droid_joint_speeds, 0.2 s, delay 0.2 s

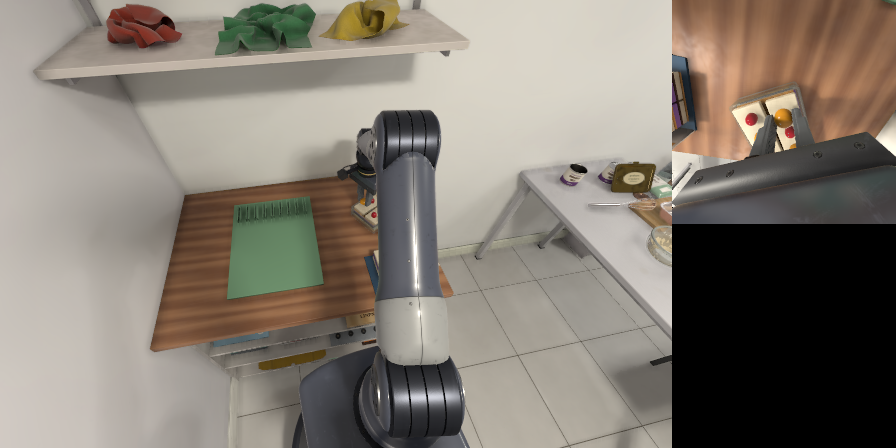R joints 14 59 59 0 62 -128, 626 -136 82, 1 0 -100, 91 42 1, 25. Torso joints 510. Base. Head -16 50. Camera 16 132 741, 62 -17 -77, -27 -96 0

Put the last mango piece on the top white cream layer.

[-0.01, 0.09, 0.03, 0.00, -0.12, 0.01, 0.79, 0.000, 0.000, 0.000, 0.00, 0.00, 0.00]
